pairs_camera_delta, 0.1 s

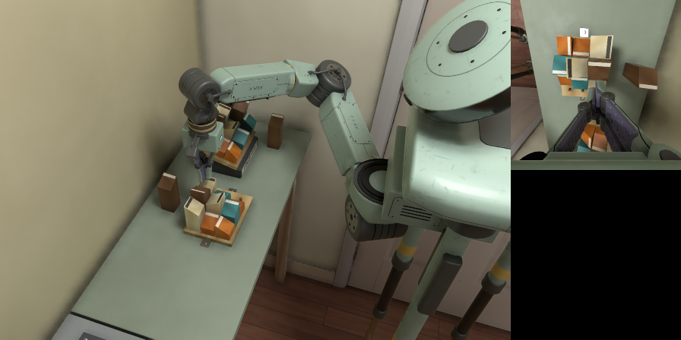R -122 7 1140, -2 72 69, -97 -19 17, 0. Base. Camera 932, 2 -72 -69

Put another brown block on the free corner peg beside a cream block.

position x=-17 y=-11 z=-7 rotation rx=+0.2 ry=-10.1 rz=-9.6
